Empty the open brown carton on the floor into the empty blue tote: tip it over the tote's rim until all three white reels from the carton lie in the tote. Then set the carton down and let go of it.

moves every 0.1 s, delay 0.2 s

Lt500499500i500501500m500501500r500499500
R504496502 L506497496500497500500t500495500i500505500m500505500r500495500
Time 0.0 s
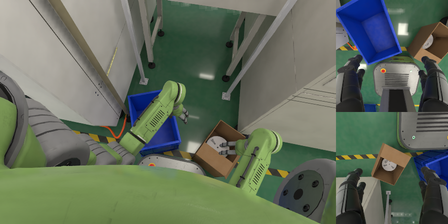C569 R581710283500600500402500520126t518426647i518574647m482574647r482426647e537637220 L505711328500600500598500480126t518574647i518426647m482426647r482574647e459646267

R510491505 L516492491500493501500i500505500m500505500r500495500
R519485508 L529485484500488502500t500496500i500505500m500505500r500495500
R527479510 L540480478500483503500t500497501i500506502m500506502r500494502
R533475509 L547478474500479503500t500490503i500516504m500516504r500484504
R535474506 L549477473500478503500t500500501i500502500m500502500r500498500
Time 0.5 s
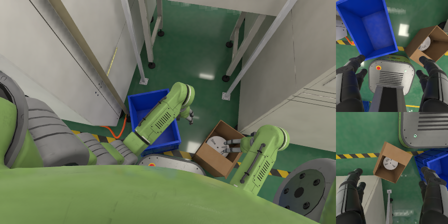C569 R588705286500600500402500520126t518426647i518574647m482574647r482426647e540638226 L516706322497600500600503496119t518568647i518433647m482433647r482567647e463645268

R535475501 L549476473499478503500t500496501i500507501m500507501r500493501
R535475498 L549476473499479503500t500504498i500491497m500491497r500509497
R535475494 L549476474498479503500i500493498
R534475490 L548477473498479503500
R533475486 L548477473498479503500m500497499r500503499
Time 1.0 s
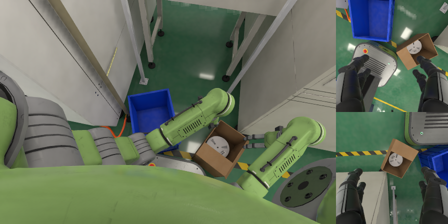C569 R607691286500600500402500520126t518426647i518574647m482574647r482426647e548637238 L542694308491600497593509535114t518566647i518436648m482436648r482564648e480641274

R532474483 L548476474498479502500
R529475480 L548475474497478502500
R526475477 L547476474497478502500
R521478477 L541479477498481501500
R514483480 L531483482498486501500
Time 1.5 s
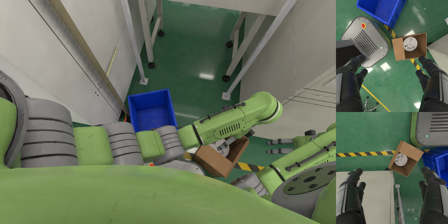C569 R623679277500600501402500520126t518426647i518574647m482574647r482426647e556634243 L567682294488599489572516567118t518567647i518433647m482433647r482567647e502629276

R507490487 L518490489498492500500
R502495494 L507495496499496499500
L500499499
hold
hold
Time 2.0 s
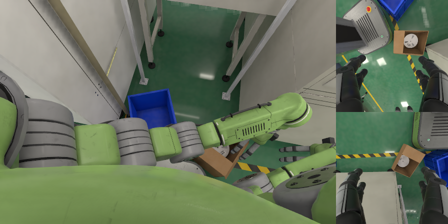C569 R627674271500600500402500520126t518426647i518574647m482574647r482426647e558632244 L576677289488598486561518577118t518567647i518433647m482433647r482567647e510623277

hold
L499499499
L498499499
R498499500
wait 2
R499499499
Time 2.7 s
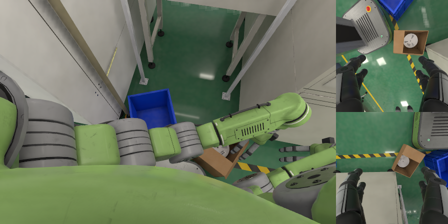C569 R627674272500600500402500520126t518426647i518574647m482574647r482426647e558632243 L576677288489598486561518577118t518567647i518433647m482433647r482567647e509623276

R499500499 L499500499
R499502499e501505500 L499502499e501503500
R499506499e502509501 L499506499e501507500
R500510499e501512501 L499510500e501511500
R500513500e501515501 L499514500e501514500
R499516500e501518500 L499517500e501518500
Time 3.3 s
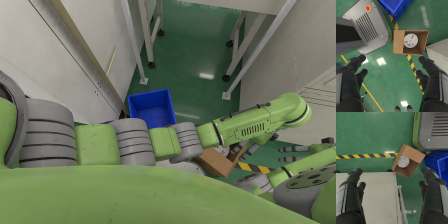C569 R627674271500600500402500520126t518426647i518574647m482574647r482426647e558633244 L576677288489598486561518577118t518567647i518433647m482433647r482567647e510623276

R499520500e501521500 L499520499e501521500
R499523500e501523500 L499523499e501522500
R499526499e500525500 L499526499e501522500
R499525499e500524500 L499526500e501522500
R499524499e500524500 L499524499e501522500
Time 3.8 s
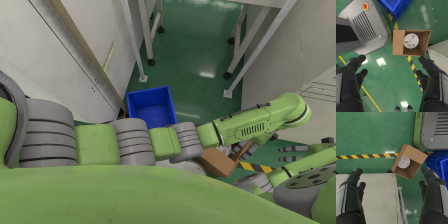C569 R627675272500600500402500520126t518426647i518574647m482574647r482426647e558633244 L576678288489598486561518577118t518567647i518433647m482433647r482567647e510623276

R499521500e501522500 L499522499e501522500
R500522500e501522500 L499522499e501522500
R499522499e501523500 L499522500e501522500
R499522499e500523500 L499522500e501522500
R499521500e500522500 L499522500e501522500
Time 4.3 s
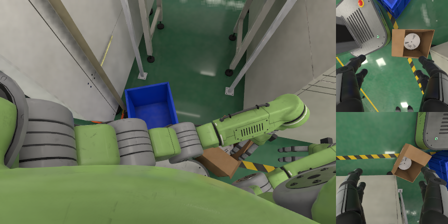C569 R627676271500600500402500520126t518426647i518574647m482574647r482426647e558634243 L576679288489598486561518577118t518567647i518433647m482433647r482567647e509623276

R499521500e501522500 L499520499e501522500
R499521500e501523500 L499520499e501522500
R500522499e501523500 L499522500e501522500
R500521499e501522500 L499522500e501522500
R499522499e500522500 L499522500e501522500
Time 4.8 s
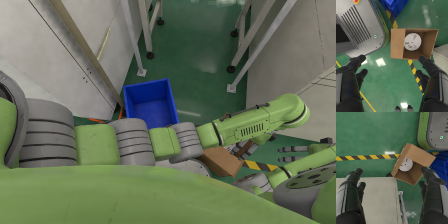C569 R627676272500600500402500520126t518426647i518574647m482574647r482426647e558634244 L576679288489598486561518577118t518567647i518433647m482433647r482567647e509624276

R499521500e500522500 L500521499e501522500
R499522500e501523500 L499522499e501522500
R499521500e501523500 L499521499e501522500
R499521500e500523500 L499522500e501522500
R499520499e501522500 L500521500e501522500
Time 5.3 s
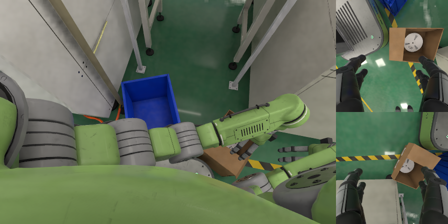C569 R627676272500600500402500520126t518426647i518574647m482574647r482426647e558634244 L576679288489598486561518577118t518567647i518433647m482433647r482567647e509624276

R500521499e501522500 L499521500e501522500
R500522500e501522500 L499522500e501522500
R499523500e500523500 L499523499e501522500
R499522500e500523500 L499522499e501522500
R500521499e501522500 L499521499e501522500
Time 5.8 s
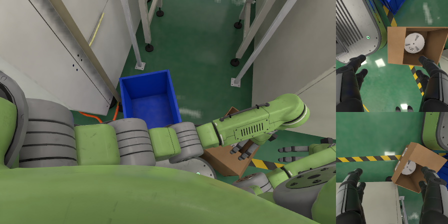C569 R627676272500600500402500520126t518426647i518574647m482574647r482426647e558633243 L576679288489598486561518577118t518567647i518433647m482433647r482567647e510623276

R500520499e501522500 L500521500e501522500
R499521500e500523500 L500522500e501522500
R499522500e500523500 L499522500e501522500
R499522500e500522500 L499521500e500522500
R500520499e501522500 L499520500e501522500
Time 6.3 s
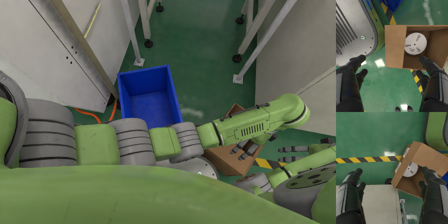C569 R627676272500600500402500520126t518426647i518574647m482574647r482426647e558634244 L576679288489598486561518577118t518567647i518433647m482433647r482567647e510623276

R500521500e501522500 L500521499e501522500
R500521500e500523500 L500522499e501522500
R499521500e500523500 L499521500e501522500
R499518499e500521500 L499519500e501522500
R499516499e501520500 L499516500e501522500
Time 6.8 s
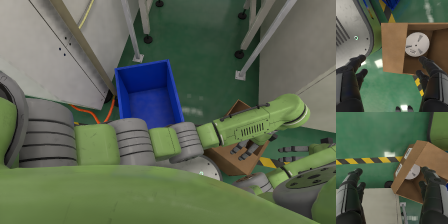C569 R627675272500600500402500520126t518426647i518574647m482574647r482426647e558633244 L576678288489598486561518577118t518567647i518433647m482433647r482567647e510623276

R499513500e501516500 L500512499e501517500
R500508500e501510500 L500508500e501510500
R500504500e501505500 L500505500e501504500
hold
L499500499
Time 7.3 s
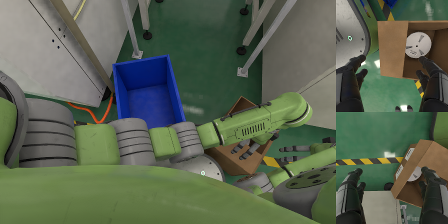C569 R627673271500600500402500520126t518426647i518574647m482574647r482426647e559633244 L576677289489598486561518577118t518567647i518433647m482433647r482567647e510623277

hold
hold
L497521498
L495541496
L494551493
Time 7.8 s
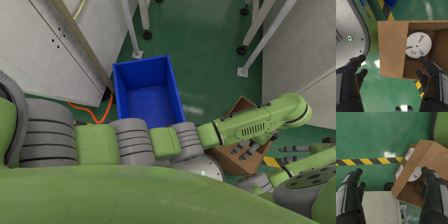C569 R627674272500600500402500520126t518426647i518574647m482574647r482426647e559633244 L576679288489598486561518577118t518567647i518433647m482433647r482567647e509624276

L495548493
L495542494
L496534495
L497524496
L498516497
